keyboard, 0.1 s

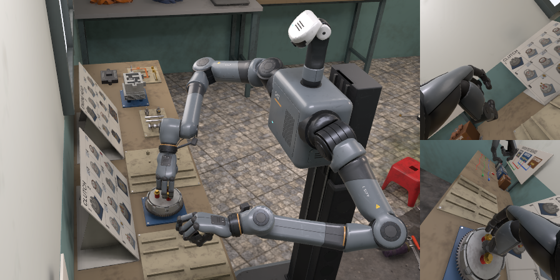R -101 1061 1261, 0 100 -5, -10 -5 -99, 21, tips 17 28 123, 25 65 125, 6 66 124, -13 41 66. L -34 956 936, -65 75 -4, 75 66 5, 13, tips 17 -26 108, 26 -67 110, 6 -44 75, -13 -40 67. Base. Camera 1154, 2 55 83, 100 -4 0

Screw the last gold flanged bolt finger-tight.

R> w1 q8
